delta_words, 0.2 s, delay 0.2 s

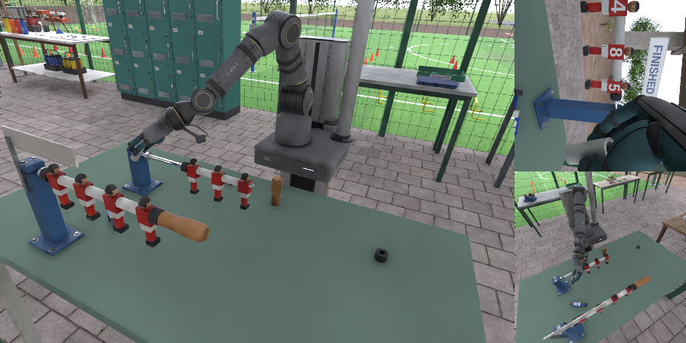R -306 362 748, -70 69 18, -42 -19 -89, 13, tips 12 23 104, 18 50 105, 3 47 105. Base. Camera 560, 2 48 87, 100 -3 0

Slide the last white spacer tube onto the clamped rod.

R right 115 up 31 near 47 tipaway 11 ccw 3 tipleft 16 close 13t502516496i499489496m501496498 B500500500
